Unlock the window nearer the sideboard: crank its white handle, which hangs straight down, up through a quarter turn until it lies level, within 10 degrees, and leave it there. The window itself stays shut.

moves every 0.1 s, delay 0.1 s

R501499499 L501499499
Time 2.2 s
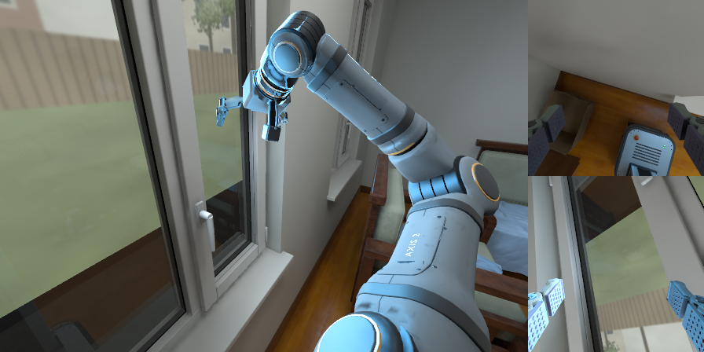C523 R491522378460564566408476468106e576537328 L389563201455589510524502597106e447523121

hold
R500501499499501501500
R498504500498503503500
R495509501496506505500
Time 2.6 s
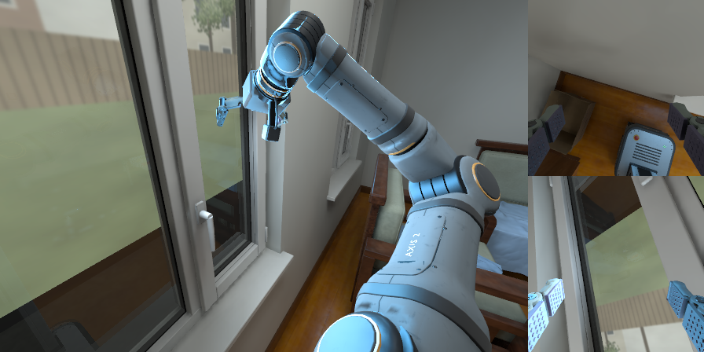C523 R491523378461564566408475469106e576537328 L389563201455589510525502597106e447522121

R493513502495509507500
R491518503493512508500
R489522503491515511500
R488526504490518513500
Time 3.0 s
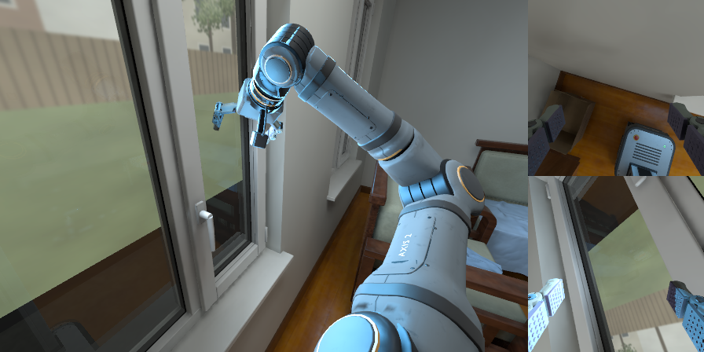C523 R488528379463565566408465483106e574540331 L389563201455589510525502597106e447522121

R486530503489521515500
R485533503488524517500
R484537502487526519500
R483539500487528521500
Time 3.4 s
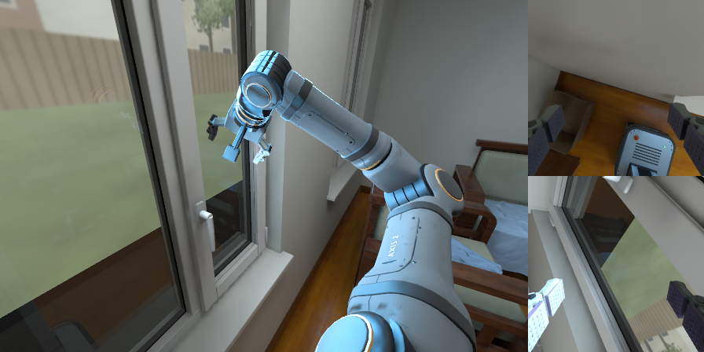C523 R483539381468568566415448512106e570544335 L389563201455589510525502597106e447522121

R483541499486530523500
R483543498486532525500e485524512
R484543496486533527500e483530513
R485544494487534528500e480534513
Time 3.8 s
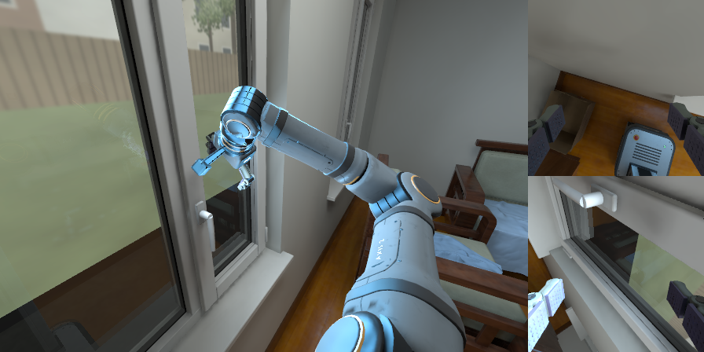C523 R477553380472570566443433547106e564552340 L389563201455589510525502597106e447522121

R486545493487535529500e483532509
R488545491487536529500e485533507 Le497502499
R489544489487537530500
R490542487487537531500
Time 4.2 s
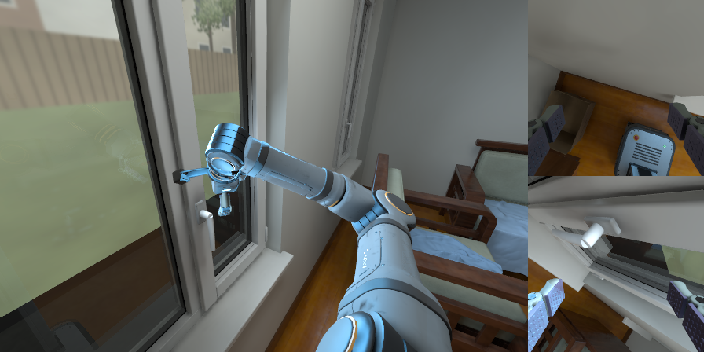C523 R472568378476571566490431572106e559563342 L389563201455589510525502597106e447523121

R491540486488537531500
R494538485488536531500
R496535485489535530500
R497532485490533529500
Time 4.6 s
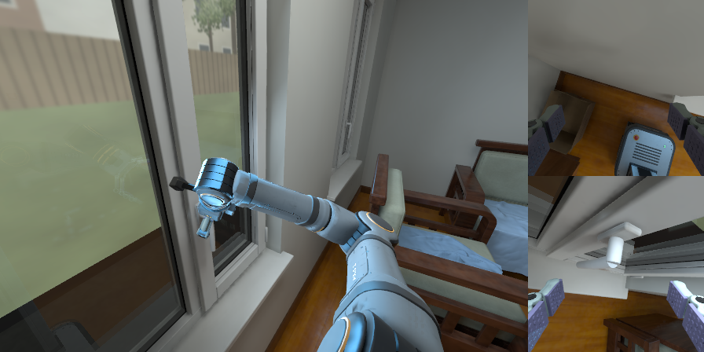C523 R469581374478572566543447573106e556573342 L389563201455589510525502597106e447523121

R498530484490532528500
R499527485491530526500
R500524486491528524500
R501520487492525521500
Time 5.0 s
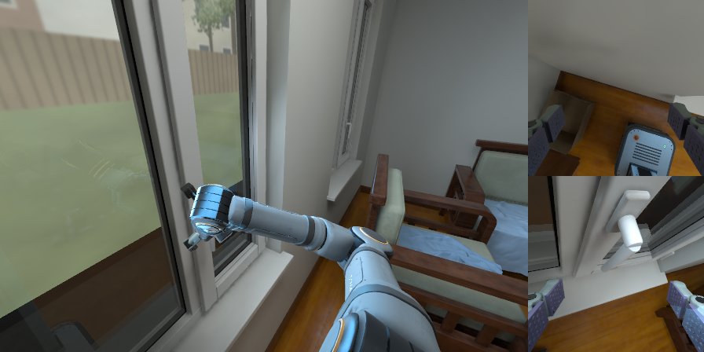C523 R468591369479572566579473555106e554582340 L389563201455589510525502597106e447523121

R501517488493522519500
R502514490495518516500
R502511492496515513500
R502508494497511510500
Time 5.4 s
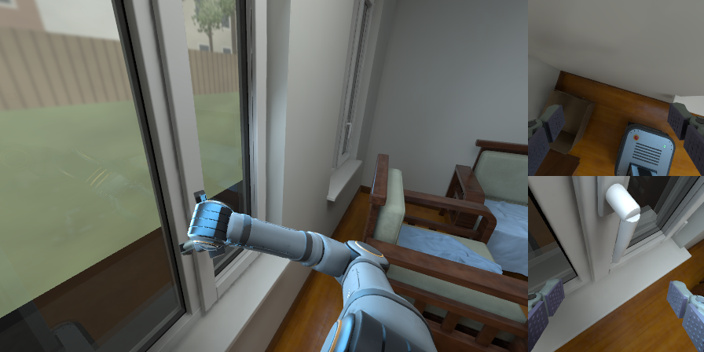C523 R469596366480573566593493536106e554588338 L389563201455589510525502597106e447523121

R502505495497508507500
hold
hold
R501500499
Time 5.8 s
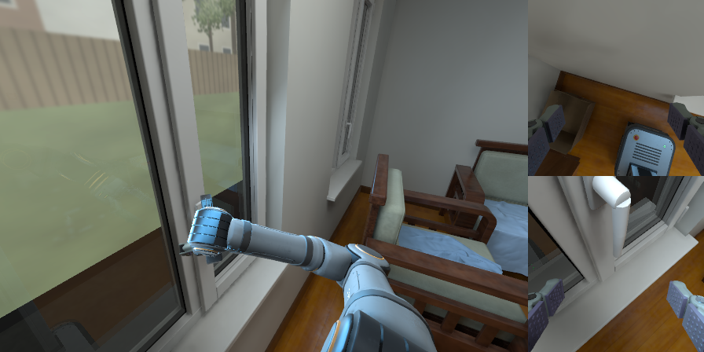C523 R469598365480573565596500530106e554589337 L389563201455589510525502597106e447523121

hold
hold
hold
hold
hold
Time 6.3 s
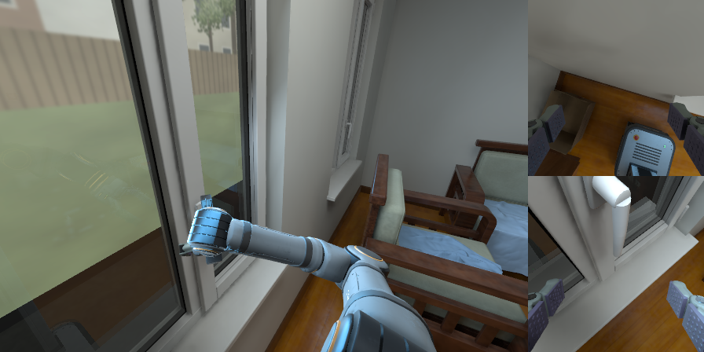C523 R469598365480573565596500530106e553590337 L389563201455589510525502597106e447523121

R502499499
R502498499
hold
R502498499
hold
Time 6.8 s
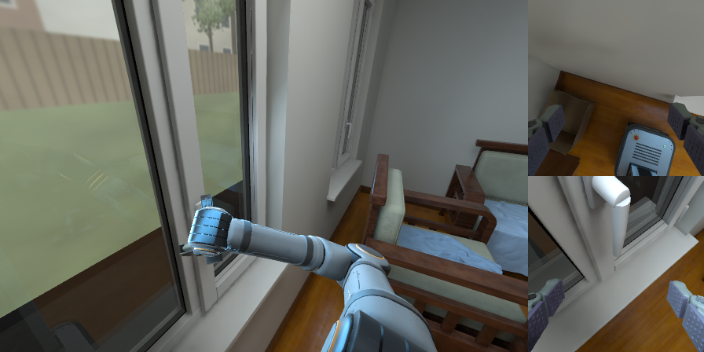C523 R469598364480573565596500530106e554588337 L389563201455589510525502597106e447523121

hold
R501500500500500500470
R500504506
R499508514500500500460
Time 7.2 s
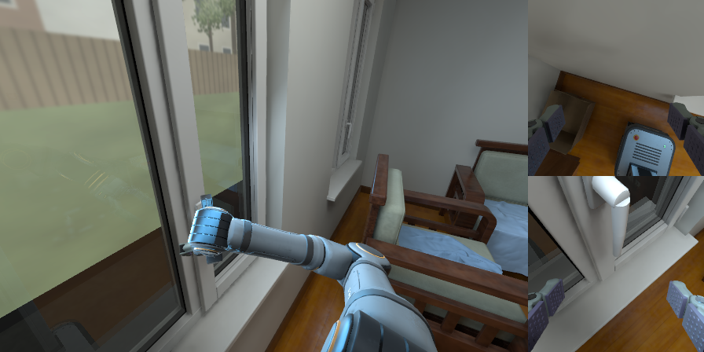C523 R469598365480573565595500530100e554588337 L389563201455589510525502597106e447523121

R497514523500500500460
R495517529500500500460
R493519531500500501469
R492518529501500501479
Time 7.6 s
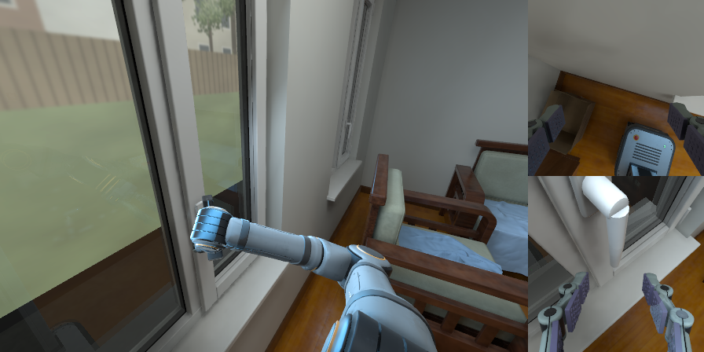C523 R467603373480574565596500529046e554591336 L389563201455589510525502597106e447523121

R493515524
R495511519501500500496
R497507513
R498504508
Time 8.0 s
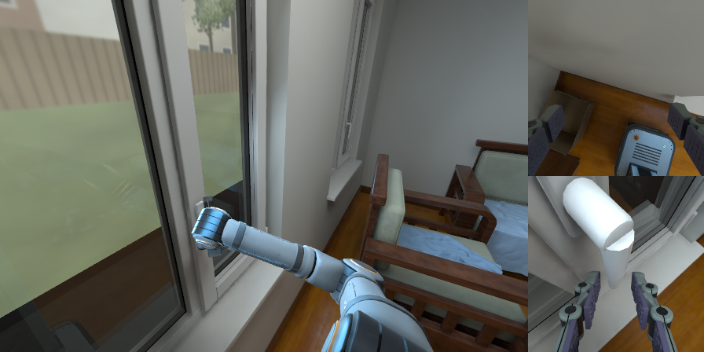C523 R465608381480573565596500529036e551597334 L389563201455589510525502597106e447523121

R499502504
hold
hold
R501499499500500500465
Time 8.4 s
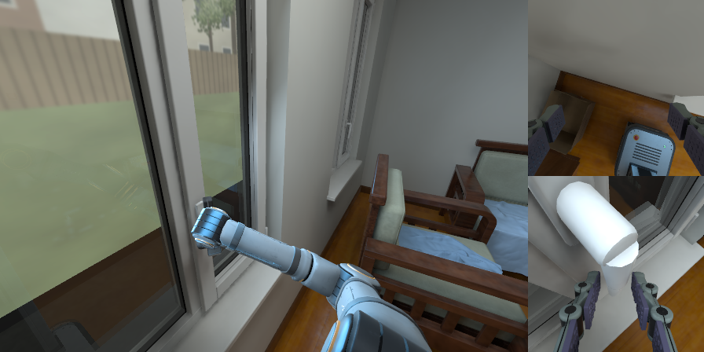C523 R464609382480573565596500529036e550599333 L389563201455589510525502597106e447523121

hold
hold
hold
hold
hold
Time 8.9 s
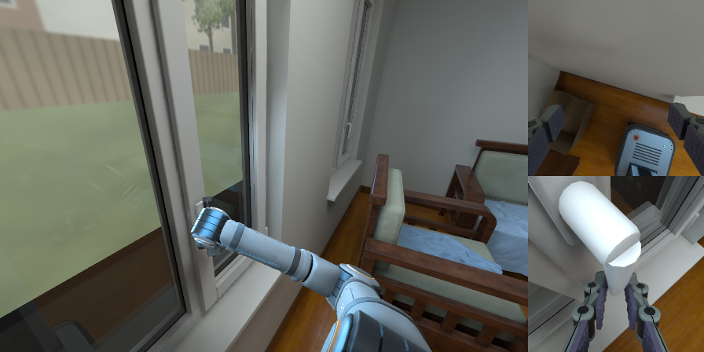C523 R464609382480573565596500530017e550599333 L389563201455589510525502597106e447523121

hold
hold
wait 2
R504499503504501497500
R506498507509501494500
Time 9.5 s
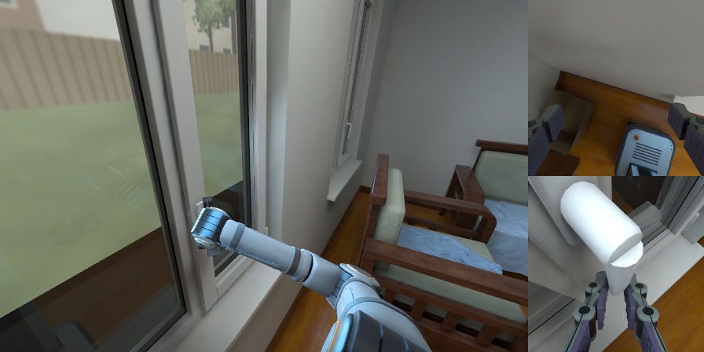C523 R464609382480573565596500530016e549599333 L389563201455589510525502597106e447523121

R509497512516501490500
R512496517521501487500
R516494522524501484500
R517493524524501482500 L503498502
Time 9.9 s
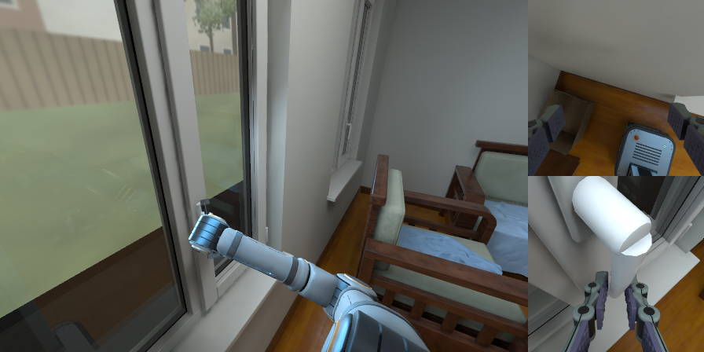C523 R465609384484565574595490529018e548607329 L389564201455589510525502597106e448522122

R518491525524502482500
R517489524524502482500
R516487522525502482500
R515485521525502483500
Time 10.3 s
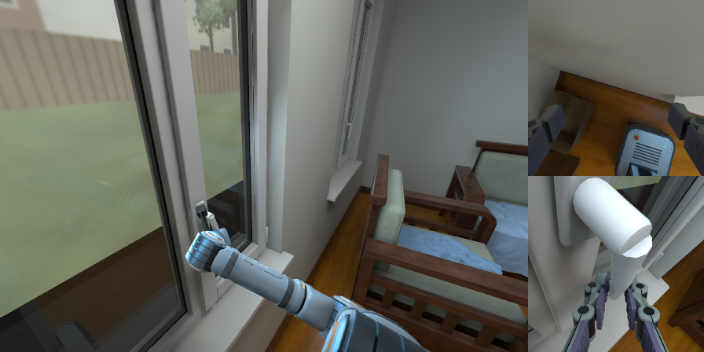C523 R469607389492547588592469524017e546614321 L389564201455589510525502597106e448523121

R515483520525502483500 L503499501
R514481519525502483500
R513480518525502483500
R512478517525502484500
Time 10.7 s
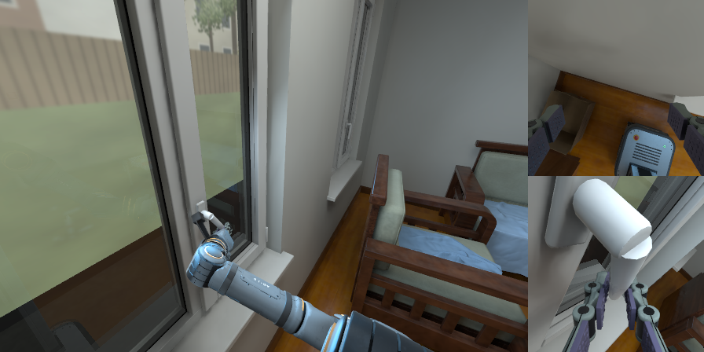C523 R471604394498525597586451515017e546618315 L389564201455589510525502597106e448523121

R511477515525502484500
R510476514525502484500
R509475513525502484500
R508474511526502484500
